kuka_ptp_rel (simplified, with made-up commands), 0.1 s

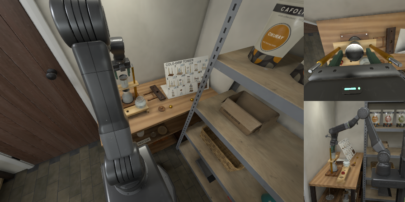R joints 9 34 77 2 59 -9, 602 -146 987, 18 0 -98, -1 -100 0, 74. Torso joints 417. Base. Camera -96 -35 1458, 61 -29 -73, -43 -90 0

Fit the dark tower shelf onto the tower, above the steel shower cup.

PTP_REL {A1 0.03, A2 -1.09, A3 0.06, A4 -0.22, A5 1.14, A6 -0.19}
